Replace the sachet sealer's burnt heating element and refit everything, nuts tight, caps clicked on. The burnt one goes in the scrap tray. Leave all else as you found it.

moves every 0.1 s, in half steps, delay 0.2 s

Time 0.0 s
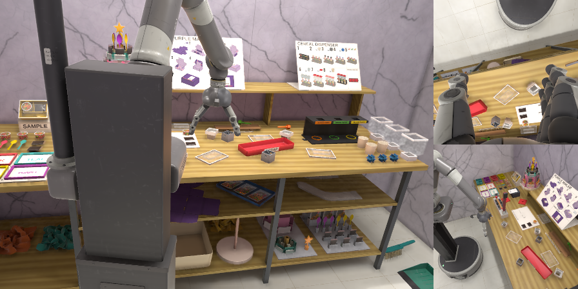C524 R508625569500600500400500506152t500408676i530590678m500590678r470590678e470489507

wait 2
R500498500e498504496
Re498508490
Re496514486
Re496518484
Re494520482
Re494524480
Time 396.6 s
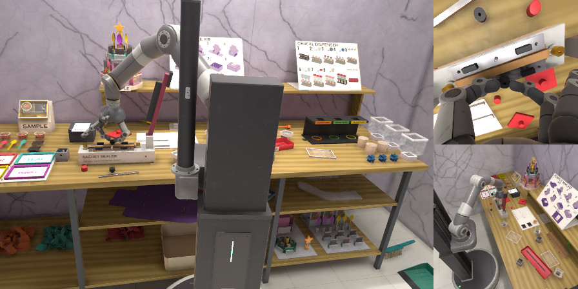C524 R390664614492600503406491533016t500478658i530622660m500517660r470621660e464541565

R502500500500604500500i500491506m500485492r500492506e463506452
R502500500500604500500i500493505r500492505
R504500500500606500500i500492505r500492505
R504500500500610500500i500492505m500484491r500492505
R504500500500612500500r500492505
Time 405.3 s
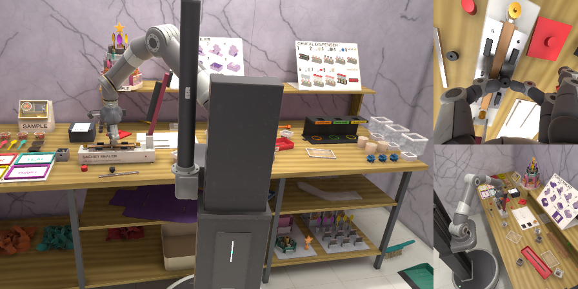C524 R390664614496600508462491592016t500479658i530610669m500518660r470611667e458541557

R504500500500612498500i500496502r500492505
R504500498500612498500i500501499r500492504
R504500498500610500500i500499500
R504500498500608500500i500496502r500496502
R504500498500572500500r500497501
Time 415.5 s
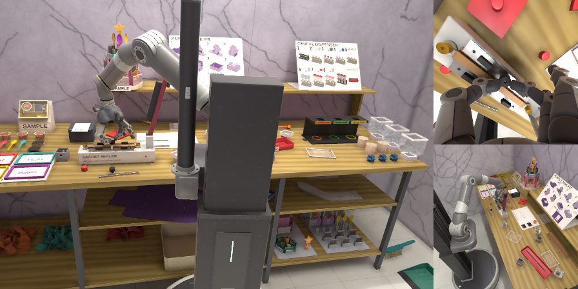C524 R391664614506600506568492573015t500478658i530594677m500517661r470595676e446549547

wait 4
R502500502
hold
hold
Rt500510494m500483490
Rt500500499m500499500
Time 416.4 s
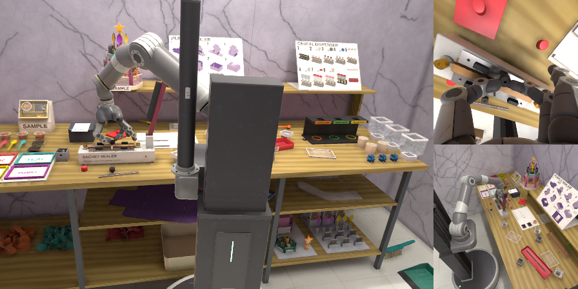C524 R391664614507600505576492564015t500479658i530594677m500517661r470595676e446549546

Rt500498500m500501500
R500502502t500497500m500503500
Rt500496500m500505500
R500500500t500493501i500509496m500508500r500508496
Rt500495500i500517491r500519490
Rt500498499i500518489m500503499r500520488
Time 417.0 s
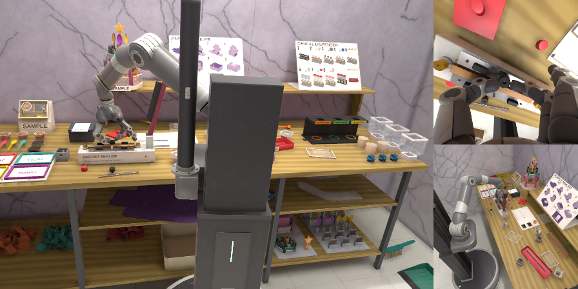C524 R391665615507600505577491564022t500475658i530595677m500520661r470595676e446550547

Rt500501499i500515490r500517488
Rt500501500i500514490r500512491
R500492498i500511492r500508494
R500480498r500504496
R501460494500502500500i500503497
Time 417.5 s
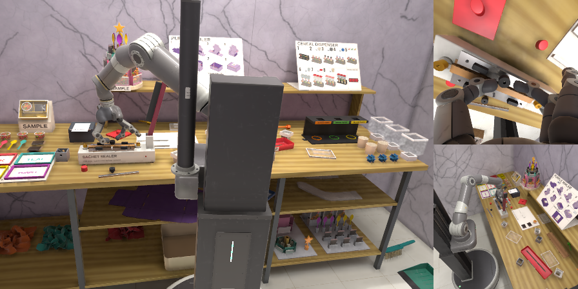C524 R391664615507600505577491564029t500473658i530620661m500525660r470622659e446549546

R503436488500506500500r500502498
R510450463500522500500i500503497
R520502428500544500500
R522548408500554500500
R522572408500554500500
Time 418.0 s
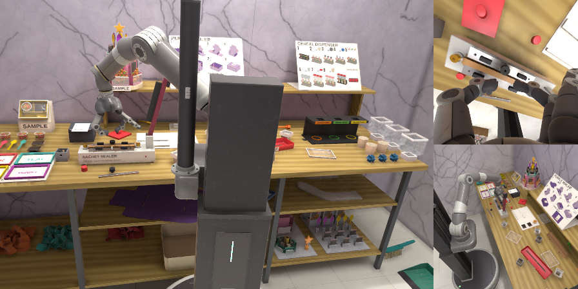C524 R393654608507600505584492553029t500473658i530622660m500525660r470622659e449542538

R523576416500550498500
R520572424498546498500
R517554439500536500500
R512536461500522500500
R506518481500512500500
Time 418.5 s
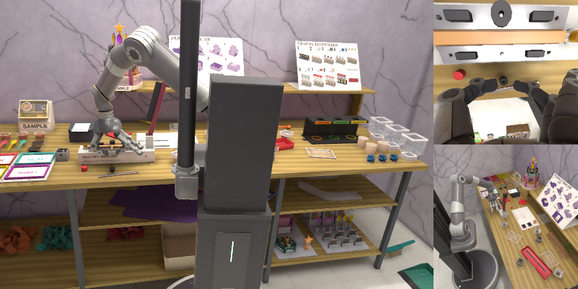C524 R398671586508600501599492511029t500473658i530622659m500525660r470623659e446543527

R501508492
hold
hold
R500498500
hold
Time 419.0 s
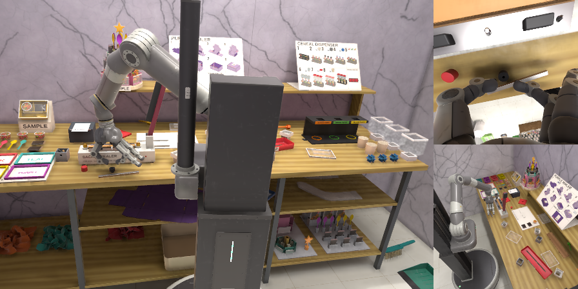C524 R400676580508600500600492499029t500473658i530622659m500525660r470623659e445545523

hold
R498510500
R498522502
R498528502
R500526500e486520500
R500514500498500500500
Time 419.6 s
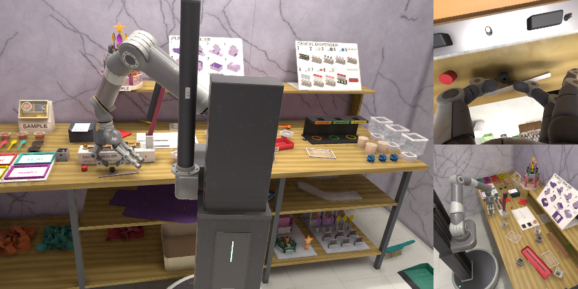C524 R399679581509600500600491499029t500473658i530622659m500525660r470623659e444546524

hold
R502500500
hold
Rt500504500i500502498m500496500r500502498
Rt500505500m500495500
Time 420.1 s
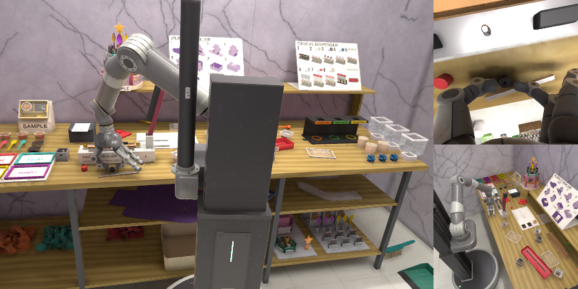C524 R399682581509600499600491499029t500473658i530622659m500525660r470623659e442549524

Rt500505500m500495500
R500498500t500504500i500503497m500495500
Rt500503500m500495500
Rt500503500m500495500
Rt500500499m500497499r500502498
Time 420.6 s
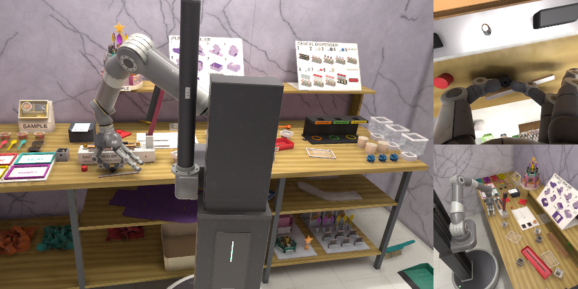C524 R399682581509600499600491499017t500478658i530621660m500519660r470622659e442549524

Rt500502497i500501499m500494496r500499500
Rt500504496i500496503m500492494r500495504
Rt500505497i500493505m500492495r500493505
Rt500507497i500493505m500491496r500494504
Ri500496502r500496502
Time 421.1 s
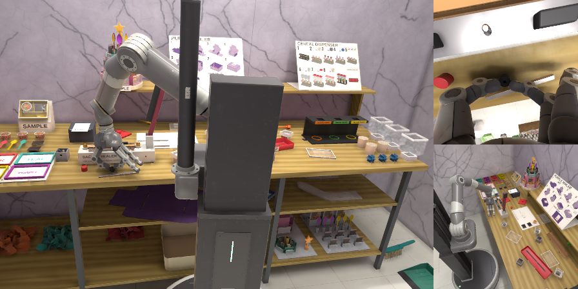C524 R399682581509600499600491499016t500477658i530616665m500517659r470615665e442549524

hold
Ri500502499r500502498
hold
R500498500
R500488500
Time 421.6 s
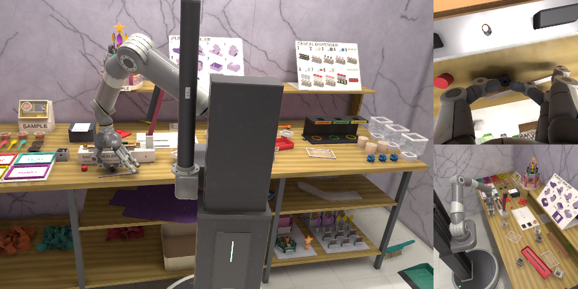C524 R399682581509600499600491499016t500478658i530605672m500517660r470603673e442549524

R500470500
R500444500500498500500
R500420500500496500500
R502400504500488500500
R499388506498478500500
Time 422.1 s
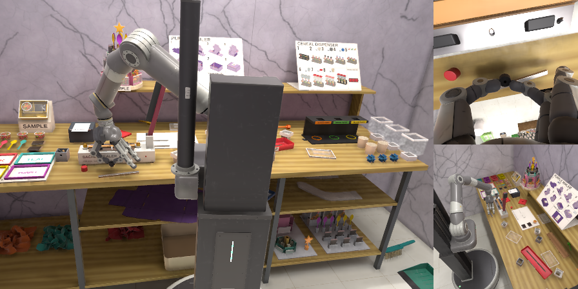C524 R399670581508600500600492501016t500478658i530608671m500517660r470602674e447542522

R499386512498460502500
R496396520498442504500
R496426522496432504500
R496460522496426502500
R491484523498422502500
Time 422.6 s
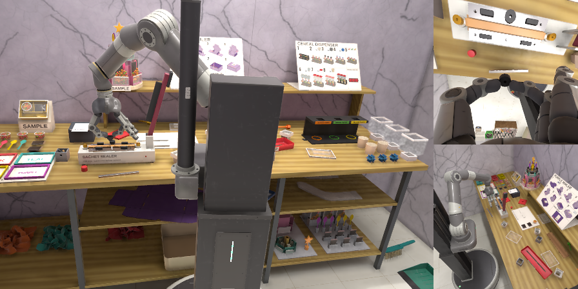C524 R398644584505600501593495537016t500478658i530608671m500517660r470602674e458530524

R492500521498422504500
R494510521498424504500
R496516522500424504500
R494520521500424504500
R496520522502424502500
